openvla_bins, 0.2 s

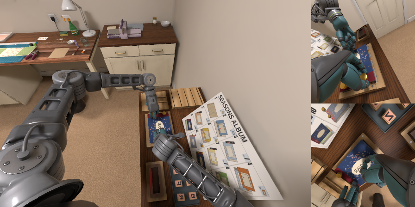R 13 121 659, -22 -62 75, 7 76 64, 0, tips 33 78 94, 30 111 118, 5 40 64, -10 37 58. L -27 65 758, -1 57 82, -31 -78 54, 20, tips 16 -31 125, 24 -64 126, 6 -67 126, -10 -41 66. Base. Head 48 55. Camera 686, 0 -58 -81

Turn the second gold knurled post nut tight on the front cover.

128 128 128 128 128 128 0 128 128 128 128 125 130 128 128 128 128 128 128 129 127 129 128 164 177 12 129 117 124 127 134 126 128 134 126 128 128 126 128 128 128 128 128
